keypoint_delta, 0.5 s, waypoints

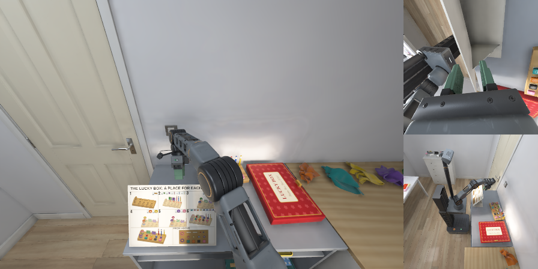R -106 513 449, 5 88 -48, 4 48 88, 36. Base. Camera 808, 0 53 85, 100 0 0

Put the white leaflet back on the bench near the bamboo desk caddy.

R475506481492497495487499494 B500500500
